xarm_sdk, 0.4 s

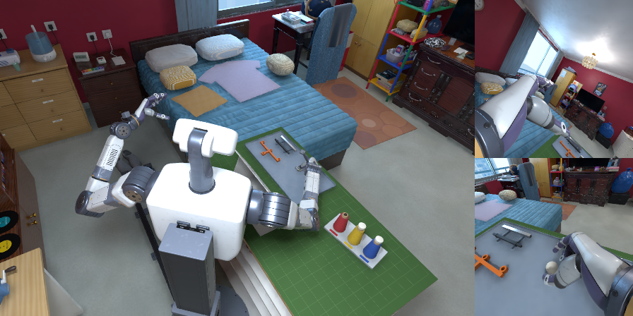R 724 -347 47, 40 50 -77, 79 -62 0, 35, tips 15 12 124, 15 82 126, 6 44 74, -10 40 66, -21 39 59. L 523 319 464, 47 -87 -16, -83 -37 -42, 96, tips 15 12 123, 21 -106 124, 4 -106 125, -13 -107 122, -28 -104 102. Base. Camera -508 -208 1276, 69 13 -71, 21 -98 3
right.set_servo_cartesian([724.3, -347.1, 46.5, 180.0, -39.8, 51.7])
right.set_gripper_position(311)
right.move_thumb(15.3, 12.4, 124.1)
right.move_index(15.3, 81.5, 125.5)
right.move_middle(6.0, 43.5, 74.4)
right.move_ring(-9.8, 40.0, 66.1)
right.move_little(-21.0, 38.6, 59.2)
left.set_servo_cartesian([523.2, 318.8, 463.9, -111.3, -63.0, -132.2])
left.set_gripper_position(850)
left.move_thumb(15.0, 12.0, 123.1)
left.move_index(21.1, -105.6, 124.2)
left.move_middle(4.0, -106.2, 125.3)
left.move_ring(-12.6, -106.9, 121.5)
left.move_little(-28.1, -104.4, 102.2)
base.move(0.0, 0.0, 0.0)

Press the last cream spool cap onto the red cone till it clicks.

right.set_servo_cartesian([724.4, -347.1, 42.3, 180.1, -39.8, 51.5])
right.set_gripper_position(298)
right.move_thumb(15.3, 15.0, 124.1)
right.move_index(15.3, 79.0, 125.5)
right.move_middle(6.3, 43.6, 74.0)
right.move_ring(-9.9, 40.0, 66.0)
right.move_little(-20.6, 38.6, 59.2)
left.set_servo_cartesian([523.2, 318.6, 464.0, -111.3, -63.0, -132.2])
base.move(0.1, 0.1, 0.0)
